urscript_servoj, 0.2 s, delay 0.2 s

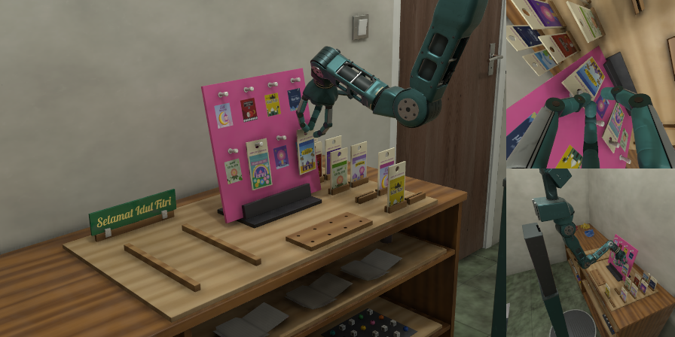R joints -5 14 102 -41 -79 -109, 560 -41 234, 38 -3 -92, -39 90 -19, 13, tips 0 -9 152, 24 14 153, -8 4 153. Torso joints 838. Base. Camera -566 1298 676, 68 -67 -30, -71 -70 -4
servoj([-0.0796, 0.2397, 1.7862, -0.7126, -1.3799, -1.9100])
rq_move(232)
set_thumb([0.000, -0.009, 0.152])
set_index([0.024, 0.014, 0.153])
set_middle([-0.008, 0.004, 0.153])
set_torso([0.838])
set_base([0.000, 0.000, 0.0000])

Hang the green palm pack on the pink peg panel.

servoj([-0.0480, 0.2492, 1.6338, -0.7157, -1.2615, -1.8447])
rq_move(234)
set_middle([-0.006, 0.004, 0.152])
set_base([0.000, 0.000, -0.0005])
